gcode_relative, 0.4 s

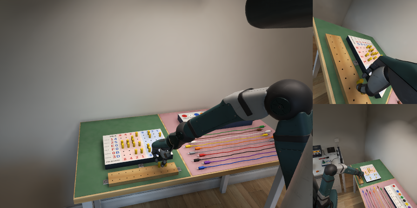R 445 352 47, 0 0 -100, 76 65 0, 10, tips 15 29 124, 15 65 125, 6 44 74. Camera -274 411 692, 89 -5 -45, -4 -100 3

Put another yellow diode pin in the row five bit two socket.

G91 G1 X0.4 Y-0.7 Z-3.3 A0.0 B0.0 C0.0 S6.0
M100 (thumb) -0.2 2.9 0.0
M100 (index) -0.1 -4.4 -0.3
